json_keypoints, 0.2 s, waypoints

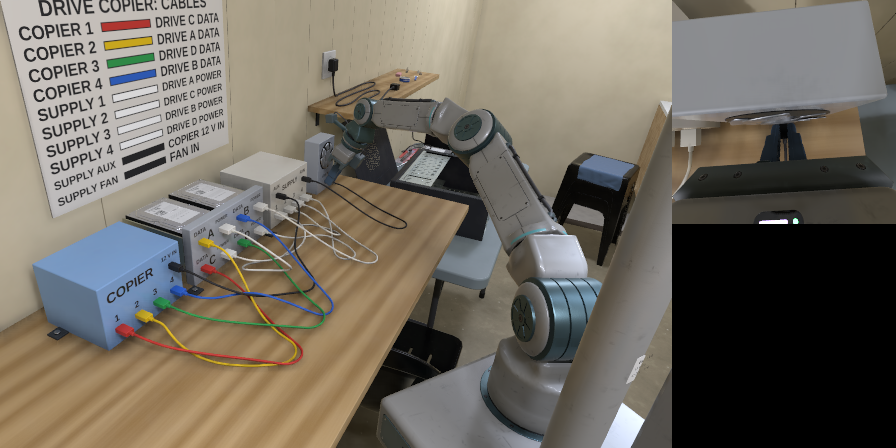R 824 -42 35, 36 26 -89, 58 -82 0, 10. Base. Camera -248 565 548, 76 -45 -47, -48 -87 6
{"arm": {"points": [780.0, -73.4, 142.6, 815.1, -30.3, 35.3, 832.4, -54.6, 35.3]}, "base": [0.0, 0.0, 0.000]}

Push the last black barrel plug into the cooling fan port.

{"arm": {"points": [779.4, -74.1, 143.0, 809.5, -25.7, 35.2, 834.9, -61.4, 35.1]}}
